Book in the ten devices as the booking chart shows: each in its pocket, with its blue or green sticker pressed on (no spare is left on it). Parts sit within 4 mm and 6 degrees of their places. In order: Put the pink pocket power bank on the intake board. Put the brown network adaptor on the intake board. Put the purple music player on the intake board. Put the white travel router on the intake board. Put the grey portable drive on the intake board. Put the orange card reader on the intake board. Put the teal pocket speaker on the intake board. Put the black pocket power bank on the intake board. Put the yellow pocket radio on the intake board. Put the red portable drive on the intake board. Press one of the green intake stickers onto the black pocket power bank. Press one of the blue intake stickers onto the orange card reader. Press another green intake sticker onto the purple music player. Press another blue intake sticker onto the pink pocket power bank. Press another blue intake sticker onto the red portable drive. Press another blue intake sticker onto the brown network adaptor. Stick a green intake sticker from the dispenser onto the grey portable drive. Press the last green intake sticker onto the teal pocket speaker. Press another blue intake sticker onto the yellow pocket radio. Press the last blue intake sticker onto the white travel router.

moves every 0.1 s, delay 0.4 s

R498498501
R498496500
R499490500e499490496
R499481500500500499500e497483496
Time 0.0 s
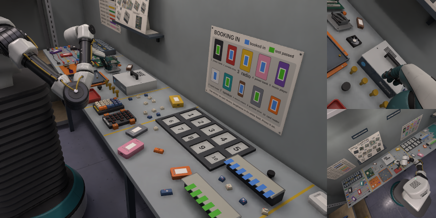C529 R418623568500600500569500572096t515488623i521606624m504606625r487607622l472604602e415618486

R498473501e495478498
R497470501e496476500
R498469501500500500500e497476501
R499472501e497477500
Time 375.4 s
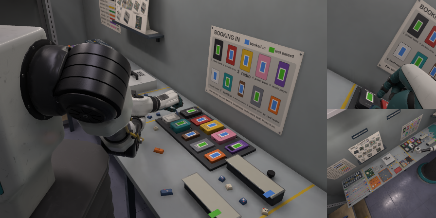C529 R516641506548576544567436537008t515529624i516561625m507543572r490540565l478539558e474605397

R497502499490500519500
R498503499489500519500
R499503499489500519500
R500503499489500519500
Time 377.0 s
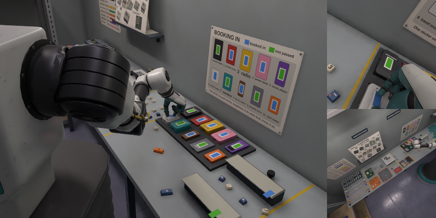C529 R511647502484598509587509548010t515529624i515564625m507544574r490540566l478539560e477594407

hold
hold
hold
hold
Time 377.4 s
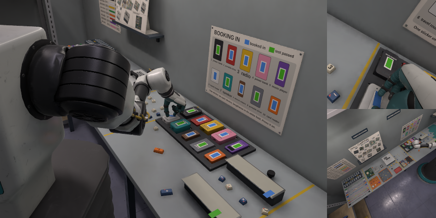C529 R511647502484598509587509548010t515529624i515564625m507544574r490540566l478539560e477594407

R498497498500501500500
R498497497500503500500
R498497498
hold
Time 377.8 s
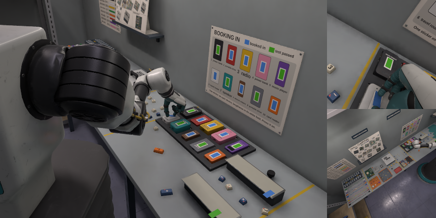C529 R511647502484598509587509548010t515529624i515564625m507544574r490540566l478539560e477594407

hold
R499498499
hold
hold
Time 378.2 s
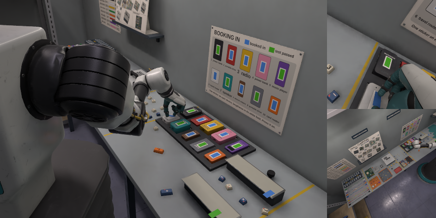C529 R511647502485598510589509545010t515529624i515564625m507544574r490540566l478539560e477595407

hold
hold
hold
hold
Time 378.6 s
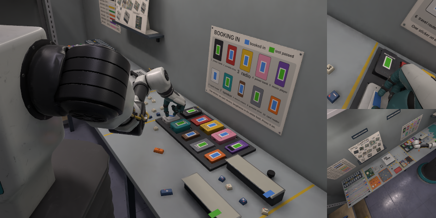C529 R511647502485598510589509545010t515529624i515564625m507544574r490540566l478539560e477595407

hold
hold
R498501499
R498504499499500501500
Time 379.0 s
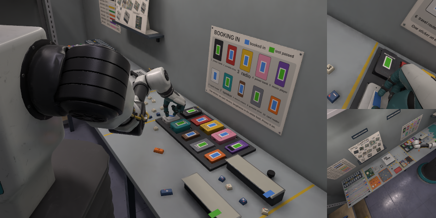C529 R511647502485598510589509545010t515529624i515564625m507544574r490540566l478539560e477595407

R498504499497500505500
R500502499495500509500
R501504499494500512500t500501500
R501505499493500513500i500500501
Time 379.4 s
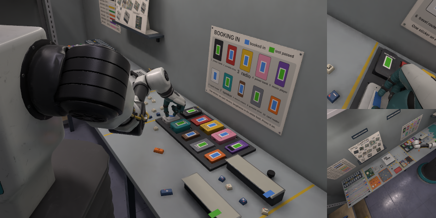C529 R511647502485598510589509545010t515529624i515564625m507544574r490540566l478539560e477595407

R499505498495500509500
Ri500503502
R495500496i499504501
R493494495i499505501
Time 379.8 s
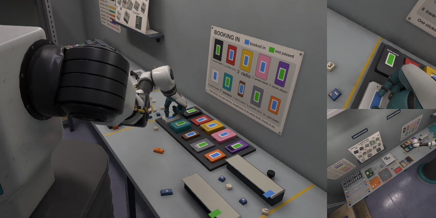C529 R511648502473596504587522544009t515529625i515562624m507544574r490540566l478539560e480590411

R490494494499500501500i499504501
R490496495
R493504496i500500499
R496509498i500499499
